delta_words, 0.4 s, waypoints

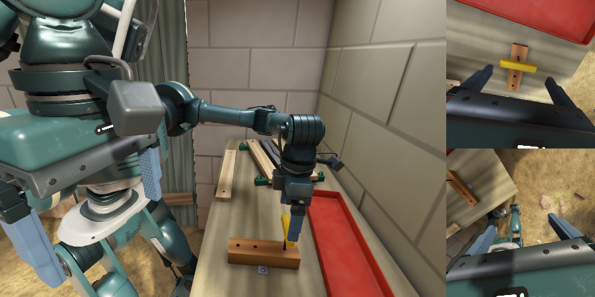R -116 161 171, 0 100 0, -42 0 -91, 110. L 152 343 383, 0 100 0, -13 0 -99, 110. Base. Camera 1322, 0 41 91, 100 0 0

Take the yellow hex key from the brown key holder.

L right 5 down 67 away 6 tipaway 1 ccw 1 tipright 1 B500500500
